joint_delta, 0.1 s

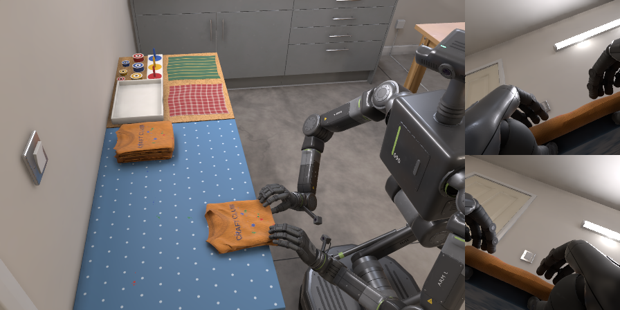R joints 37 36 -87 92 -105 -76 138, 472 -74 808, 93 37 -3, 3 1 100, 34, tips 15 24 124, 21 71 125, 4 74 125, -12 71 122, -28 73 109. L joints 35 30 -84 90 -106 -73 135, 472 34 808, 93 -37 -3, -3 1 -100, 35, tips 15 -23 124, 21 -72 125, 4 -75 125, -13 -72 122, -28 -74 109. Torso joints 223. Base. Camera 717 664 1714, -13 -74 -66, -99 16 2

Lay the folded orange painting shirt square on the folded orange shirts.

R500500500500500500500493t500503500i500498500m500497500r500497500l500497500 L500500500500500500500493t500496499i500503500m500502500r500503500l501503500 B500500500
